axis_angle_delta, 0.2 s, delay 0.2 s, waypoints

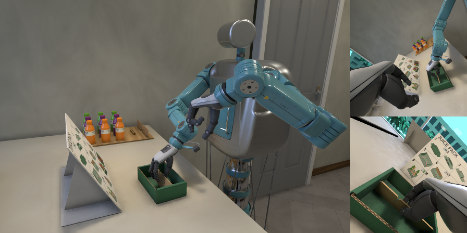R 467 130 895, 9 -1 -100, 99 12 9, 13, tips 16 33 125, 21 61 126, 4 61 126. L 431 377 1170, 10 -17 -98, -49 85 -20, 17, tips 15 -24 124, 15 -70 125, 6 -43 74. Base. Camera 738 991 1408, -34 -90 -27, -94 35 2

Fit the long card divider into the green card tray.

right position: 0.0 0.0 0.0; gripper: 0.1; thumb: 0.0 0.7 0.0; index: 0.0 -0.6 0.0; middle: 0.0 -0.6 0.0
left position: 0.0 0.0 0.0; rotation: 0.48 -0.29 0.83 0.4; thumb: 0.0 0.1 0.0; index: 0.0 0.0 0.0; middle: 0.0 0.0 0.0
base: 0.0 0.0 0.0
